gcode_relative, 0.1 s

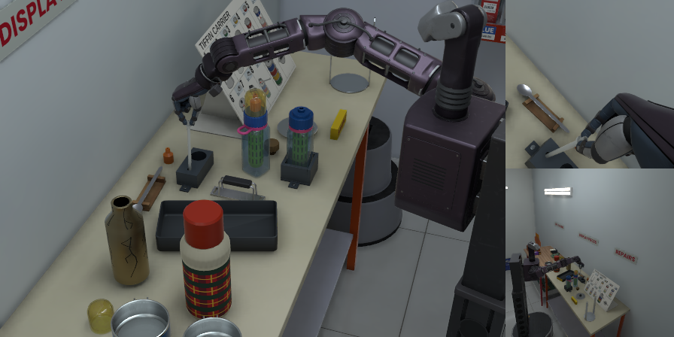R 651 66 1033, 0 0 -100, 93 38 0, 0, tips 13 29 105, 14 45 105, 6 36 60, -8 34 53, -18 33 49. Base. Camera -338 1240 2030, 45 -66 -60, -83 -56 -1

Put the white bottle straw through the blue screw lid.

G91 G1 X-2.5 Y-0.3 Z21.6 A0.0 B0.1 C-0.4 S0.0
M100 (middle) 0.5 0.0 -1.3
M100 (ring) -0.9 0.0 -1.3
